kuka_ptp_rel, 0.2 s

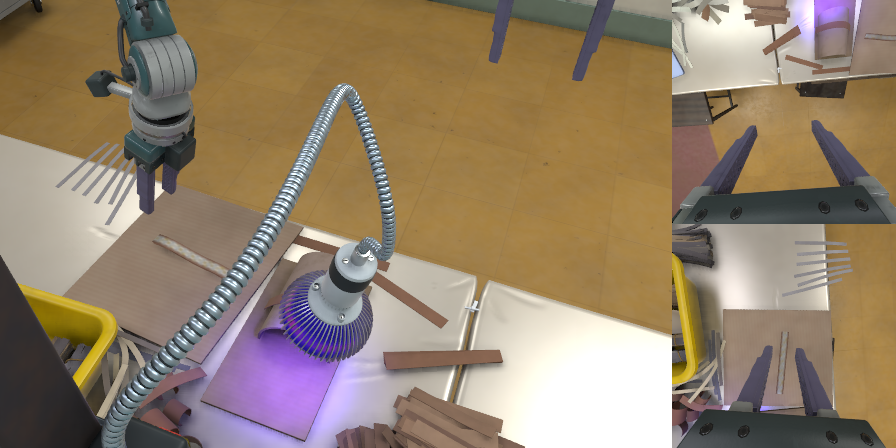R joints -33 55 -10 85 44 -60 -27, 61 -443 119, -23 -16 -96, -58 81 0, 33. L joints 69 6 -89 105 70 -94 -127, 240 -24 330, 0 0 -100, -71 -71 0, 80. Torso joints 765. Camera 699 -475 710, -62 28 -73, 40 92 1

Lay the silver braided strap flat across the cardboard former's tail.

R: PTP_REL {A1 1.69, A2 -1.15, A3 -1.03, A4 -2.03, A5 -0.51, A6 0.44, A7 -0.92}
L: PTP_REL {A1 -0.56, A2 0.05, A3 -0.69, A4 -0.48, A5 -0.74, A6 0.73, A7 -0.30}
SET_torso({t1 -17.9})
